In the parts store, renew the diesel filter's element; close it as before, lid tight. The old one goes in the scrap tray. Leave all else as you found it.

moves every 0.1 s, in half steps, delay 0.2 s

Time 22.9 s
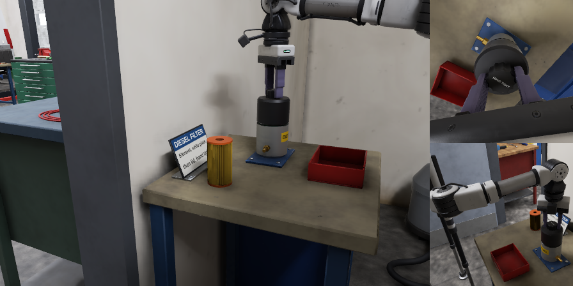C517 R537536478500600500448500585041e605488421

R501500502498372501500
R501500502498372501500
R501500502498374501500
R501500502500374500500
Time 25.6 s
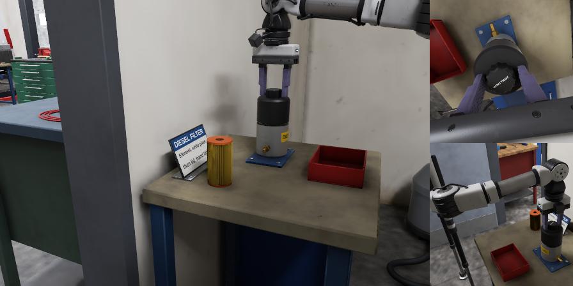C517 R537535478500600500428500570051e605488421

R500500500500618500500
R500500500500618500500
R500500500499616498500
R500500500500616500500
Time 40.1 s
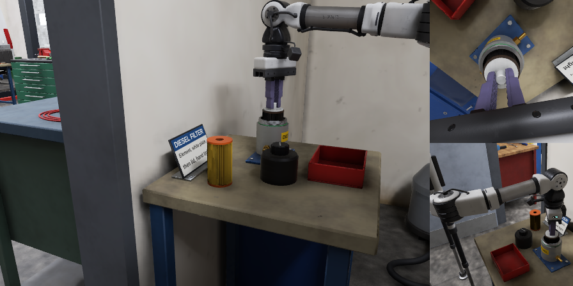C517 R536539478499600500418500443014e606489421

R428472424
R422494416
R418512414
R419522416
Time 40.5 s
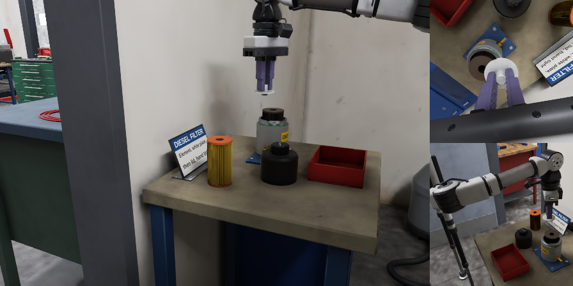C517 R525530466500600500418500443014e601485420

R420528417
R423530418
R431530425e453522495
R441528438
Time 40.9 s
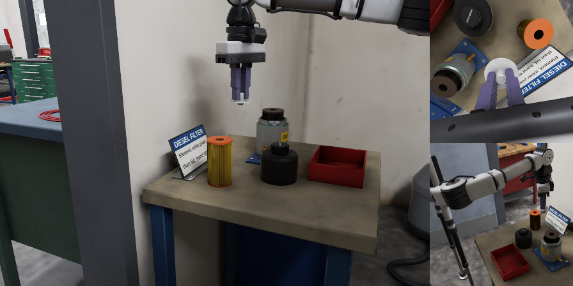C517 R508534449500600500418500443014e591487419

R466518464
R486506487500500500500
hold
hold
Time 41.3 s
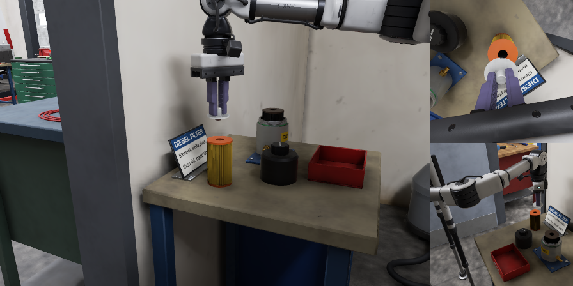C517 R498539438500600500418500443014e586490418

R503520492
R506542486
R508552485
R505548488
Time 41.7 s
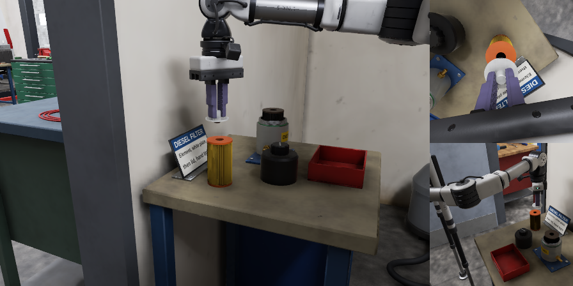C517 R498543437500600500418500443014e587492419

R504534494
R501522497500500500516
R500510500
hold
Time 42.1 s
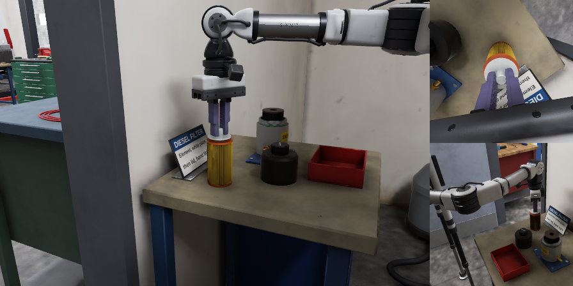C517 R499550435500600500418500443014e588495419

hold
hold
hold
R500470500500500500540
R504442503500500500540
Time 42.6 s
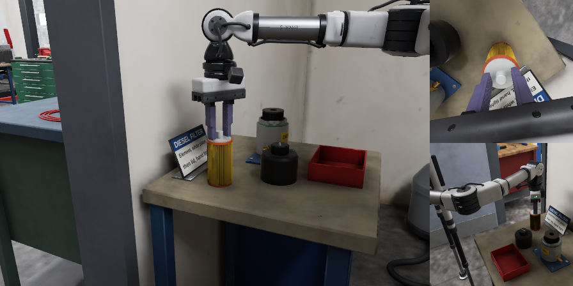C517 R499551435500600500418500443030e588496419

R516432519500500500535
R533442539
R549456561
R561466572
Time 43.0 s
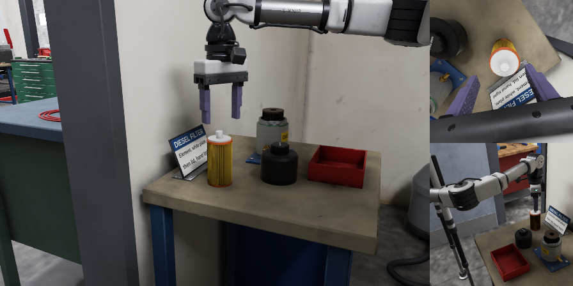C517 R502539439500600500418500443070e590490419

R567474578
R569482579
R569488579
R568492580
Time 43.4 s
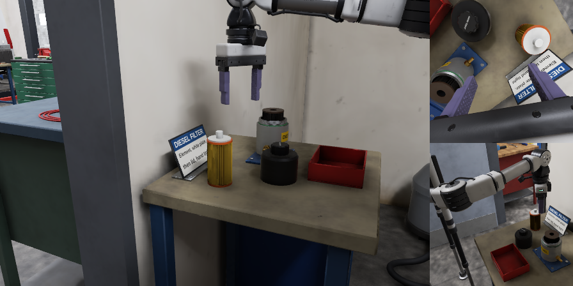C517 R516533454500600500418500443079e598487420

R568498580
R567506578
R560520570
R550534558
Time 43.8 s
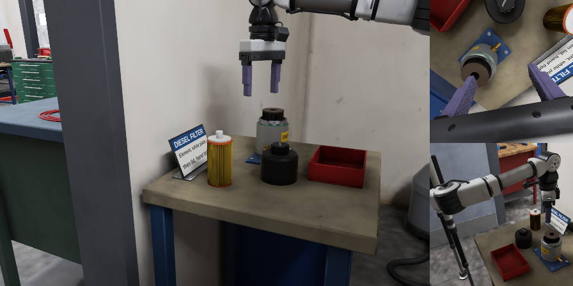C517 R530533470500600500418500443079e604487420

R528556533
R508570512500500500487
R498566501
R500548500
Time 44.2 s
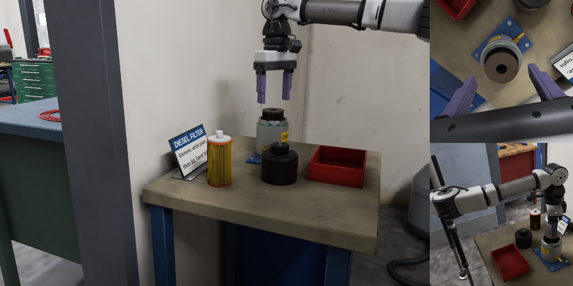C517 R537543478500600500418500443079e606492421

R500524500
hold
hold
R500500500500500500486
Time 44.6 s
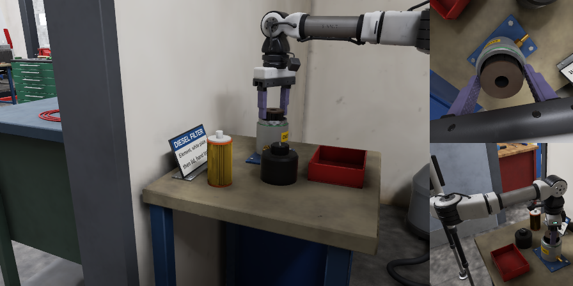C517 R537549478500600500418500443066e606495421

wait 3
R500500500500500500494
hold
hold
R500470500
R500440500
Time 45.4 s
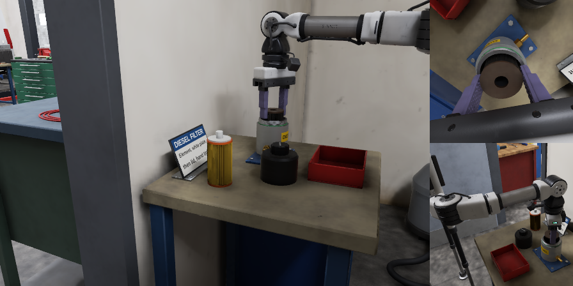C517 R537549478500600500418500443057e606495421

R500416500
R500410500
R500410500
R504416495
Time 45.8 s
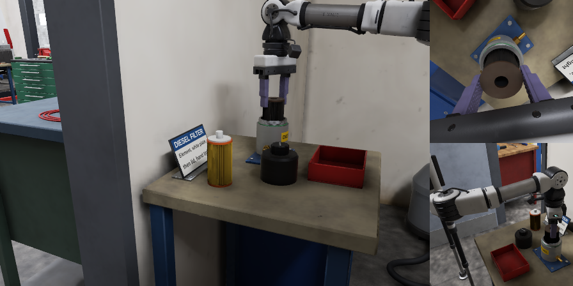C517 R537537478500600500418500443057e605488421

R525442478
R547472460
R566504444500500500500
R575522435e614518489
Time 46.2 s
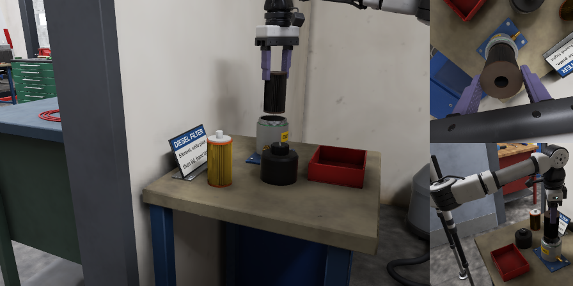C517 R540523475500600500418500443057e611482420

R579536431e613528485
R579540431
R577544432
R575548435
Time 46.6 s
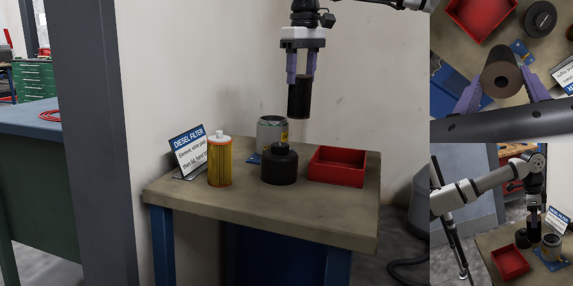C517 R555527462500600501418500443057e634486416

R565548442
R552546453
R530530471
hold
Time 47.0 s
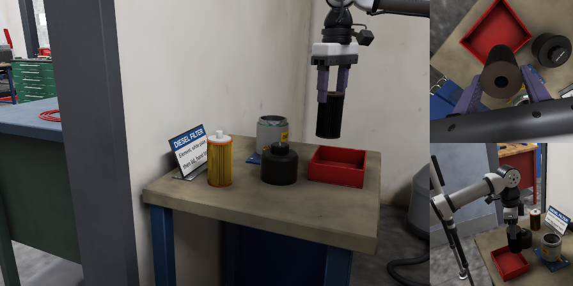C517 R569537450500600500418500443057e651491410

hold
hold
R500524500
R500550500
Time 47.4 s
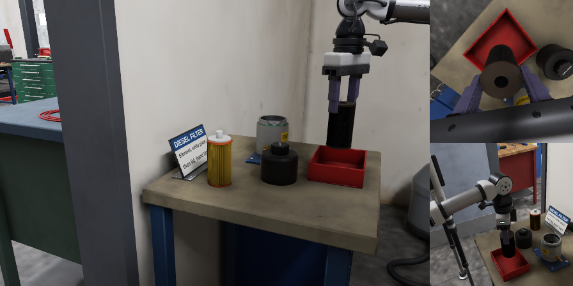C517 R571539447500600500418500443057e652492409

R500568500
R500566500
R500552500
R502534499500500500517
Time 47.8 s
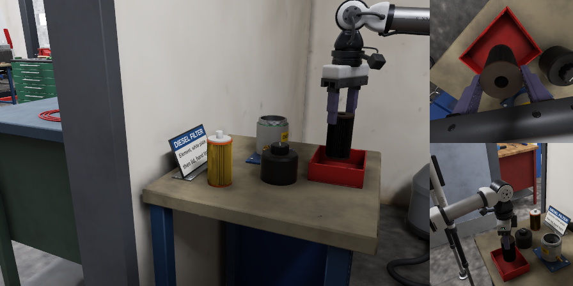C517 R571550447500600500418500443057e653498409

R500516500
hold
R500500500
hold
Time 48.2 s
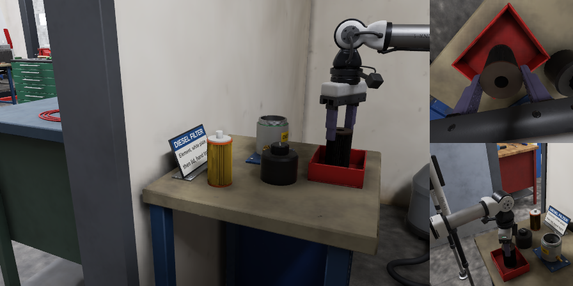C517 R571556447500600500418500443074e653500409

hold
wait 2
R500466500500500500506
R497430499
R480410497
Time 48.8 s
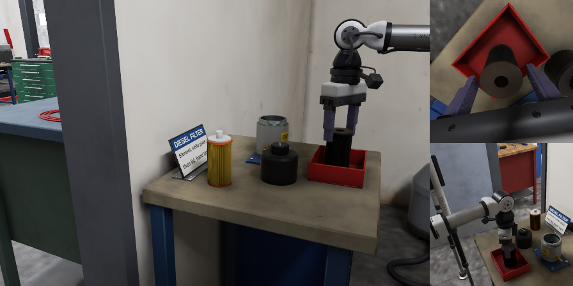C517 R571556447500600500418500443074e653499409

R458416492
R425438489
R402462483
R386484479e404490536
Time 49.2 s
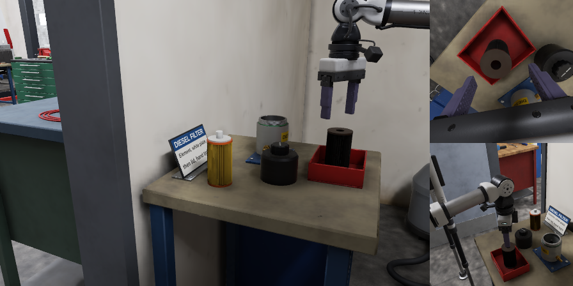C517 R566539446500600500418500443080e646490412

R386494479e404500531
R386504479
R386508479
R384514480
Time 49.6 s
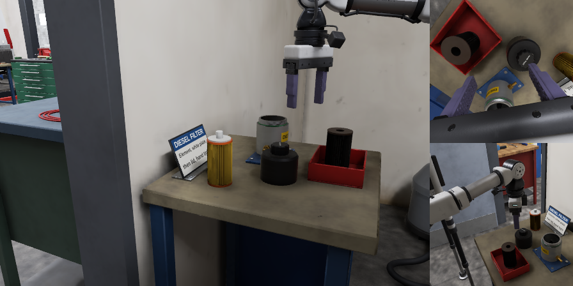C517 R543535443500600500418500443080e626489419

R386516479
R386520479
R389522480
R402528483
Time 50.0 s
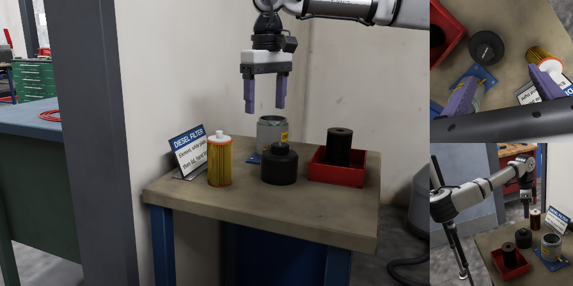C517 R519538439500600499418500443080e604489421

R419528485
R453518490
R482506496
hold
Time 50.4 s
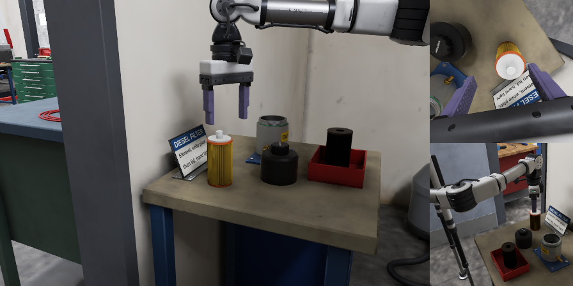C517 R500543435500600500418500443080e588491419

hold
R501522502
R501542502
R501552502
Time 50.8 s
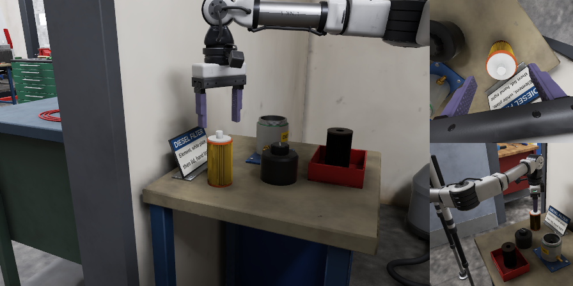C517 R499544435500600500418500443080e588492419

R500548500500500500487
R500542500
R500530500
R500516500
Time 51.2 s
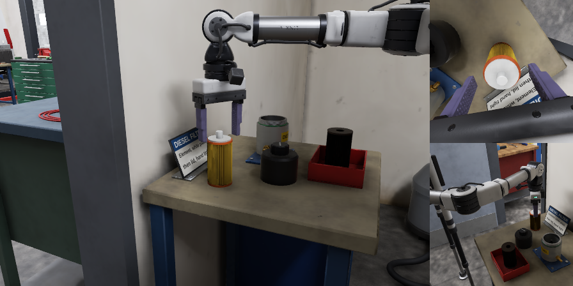C517 R500554435500600500418500443079e588497419

hold
R500500500
R500500500500500500485
hold
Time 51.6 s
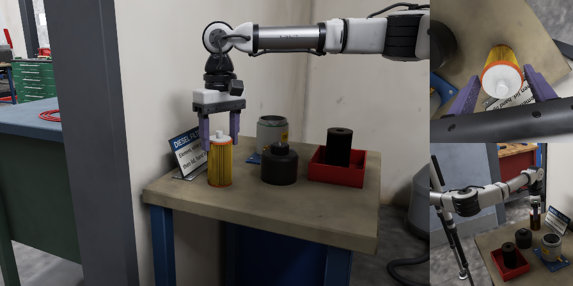C517 R499557435500600500418500443067e588498419

hold
hold
R500500500500500500497
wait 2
R504468503
R510436511
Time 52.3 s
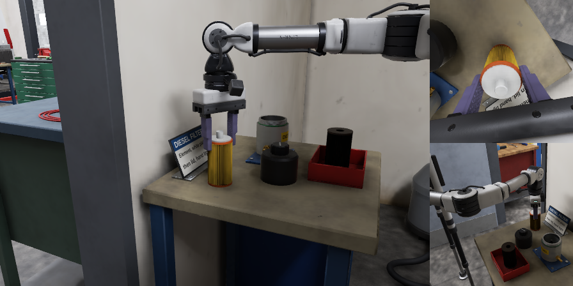C517 R499557435500600500418500443055e588498419

R523416527
R536416544
R550424560
R557432568
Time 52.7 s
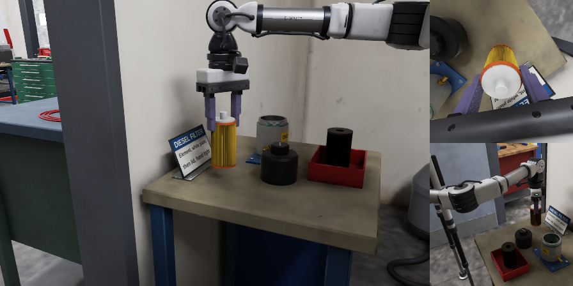C517 R504542440500600500418500443055e591490419

R562442574
R563450576
R567458578
R568464580
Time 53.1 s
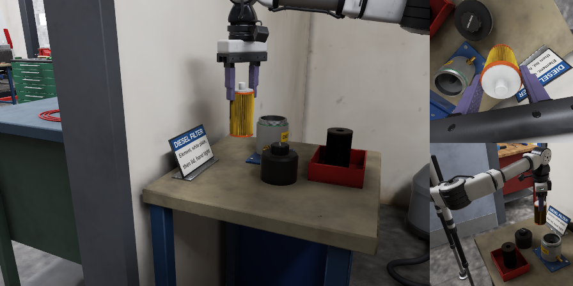C517 R516530455500600500418500443055e598484420

R569470582
R568478580
R559498568
R545516553
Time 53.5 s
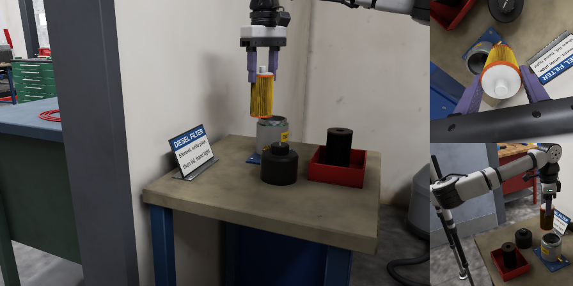C517 R531523471500600499418500443055e602482420

R524518530
hold
hold
hold
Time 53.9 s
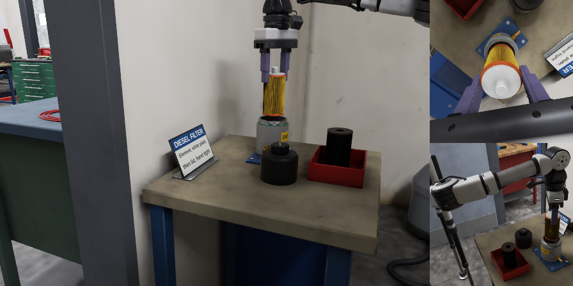C517 R537526478500600499418500443055e603483420

hold
R500520500
R500542500
R500556500
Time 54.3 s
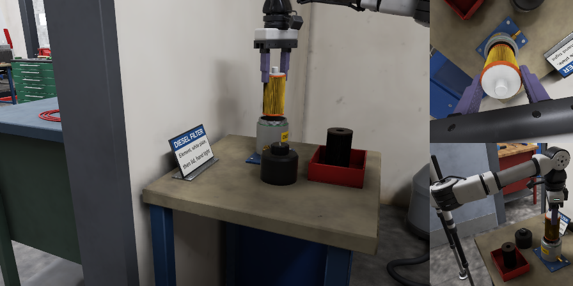C517 R537527478500600500418500443055e604484420

R499556498
R499556498
R500556500
R500552500
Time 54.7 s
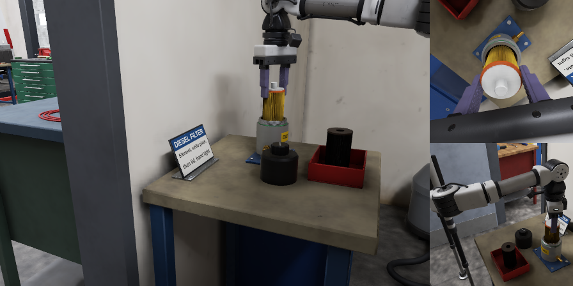C517 R537538478500600500418500443055e605489421

R500544500
R500532500
R502522499500500500517
R502512499
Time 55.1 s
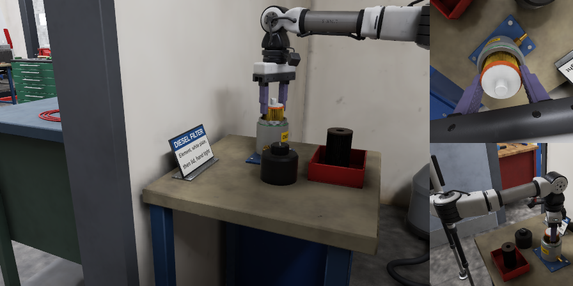C517 R537548478500600500418500443055e606494421

R500504500
hold
hold
hold
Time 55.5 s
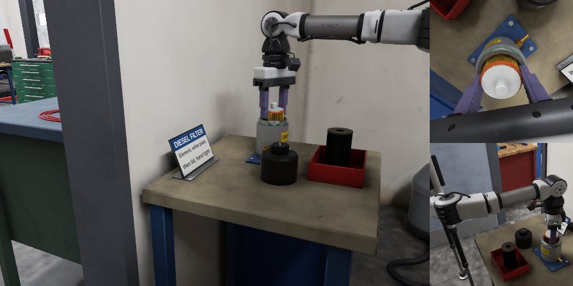C517 R537549478500600500418500443065e606495421

hold
hold
R500468500500498500500
R499438498
R499416489500496500500
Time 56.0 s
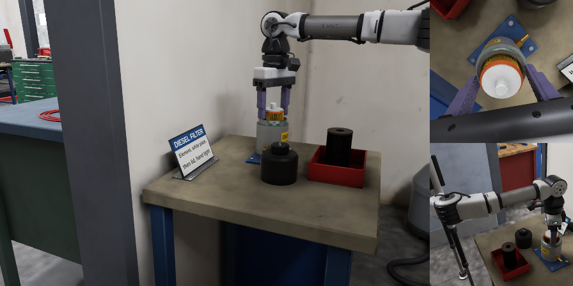C517 R537548478500600500418500443072e606494421

R499422476500496500490
R498452447e530482498
R498490420500498500500
R497522405500496500500
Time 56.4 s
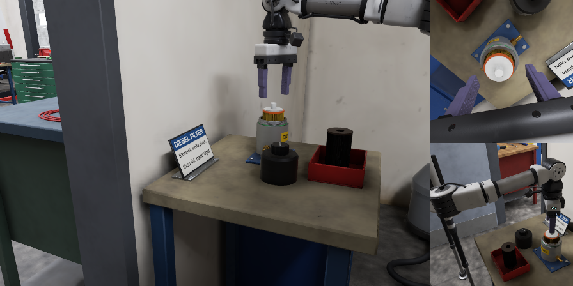C517 R536533473500600500419500441072e609487421

R496540403
R495554406497496499500
R495558411
R495556420498496501500
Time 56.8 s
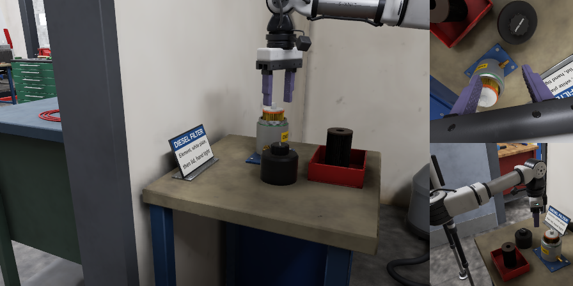C517 R535540454500600501421501439062e619490420

R496548435
R499530462
R499512485
hold
